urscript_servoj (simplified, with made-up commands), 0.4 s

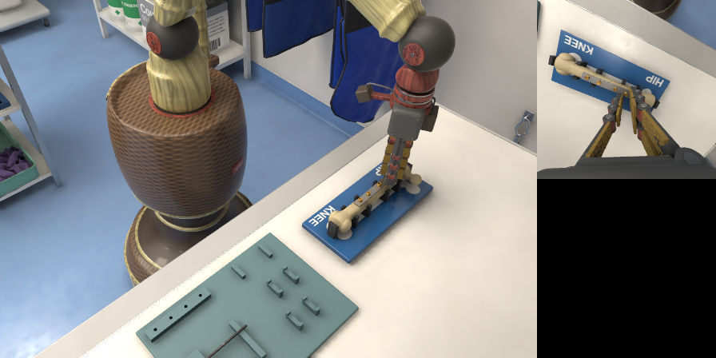R joints 12 18 22 76 0 64 -21, 653 -137 78, 0 0 -100, -15 99 0, 13. Torso joints 46. Base. Camera 757 -825 730, -34 61 -72, 88 48 0
servoj([0.2176, 0.3079, 0.3843, 1.3302, 0.0014, 1.1147, -0.3722])
rq_move(230)
set_torso([0.046])
set_base([0.000, 0.000, 0.0000])

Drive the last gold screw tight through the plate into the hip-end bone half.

servoj([0.2112, 0.2934, 0.3907, 1.3462, -0.0002, 1.1020, -1.3452])
